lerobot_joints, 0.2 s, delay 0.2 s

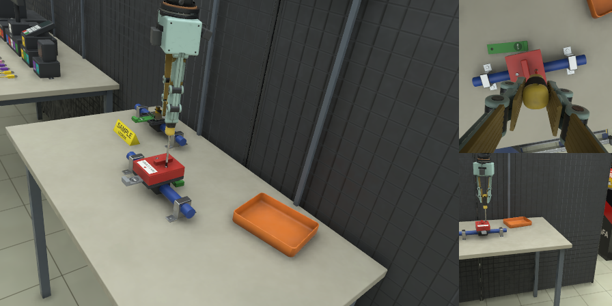R joints 32 54 52 0 74 -12, 888 -540 269, 0 0 -100, -35 -94 0, 32. Torso joints 157. Base. Camera 367 -1287 651, 63 62 -47, 75 -65 16
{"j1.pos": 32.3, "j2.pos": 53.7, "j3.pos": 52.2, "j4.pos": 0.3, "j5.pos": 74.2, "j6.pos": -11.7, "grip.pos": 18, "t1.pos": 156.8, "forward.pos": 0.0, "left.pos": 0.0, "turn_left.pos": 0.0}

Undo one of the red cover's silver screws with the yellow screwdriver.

{"j1.pos": 32.3, "j2.pos": 53.8, "j3.pos": 52.3, "j4.pos": 0.1, "j5.pos": 74.0, "j6.pos": -50.5, "grip.pos": 0, "t1.pos": 156.7, "forward.pos": 0.0, "left.pos": 0.0, "turn_left.pos": 0.0}
